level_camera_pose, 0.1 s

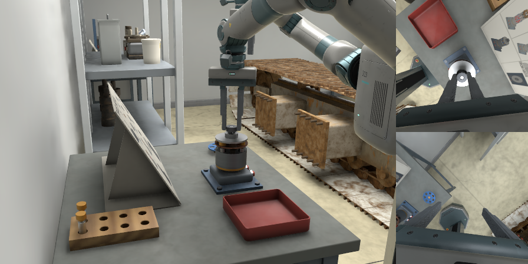R 175 137 1503, 0 100 0, 60 0 80, 128. L 94 297 1015, 0 100 0, -99 0 15, 31. Base. Camera 470, 0 30 95, 100 1 0
R544534626500600500560500580128 L524574504500600500401500515031 B500500500

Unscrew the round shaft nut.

L524574504500600500401500514020
